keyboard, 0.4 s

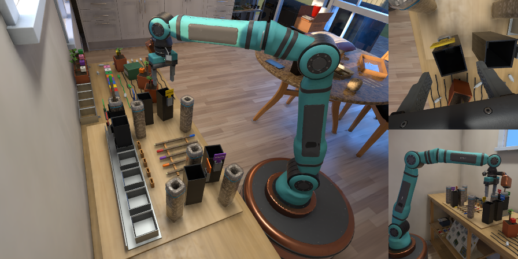R -95 500 861, 0 100 -1, -84 0 -55, 72. Camera 1490, 5 67 74, 100 -8 0

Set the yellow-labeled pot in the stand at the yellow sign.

> f1 w2 q1
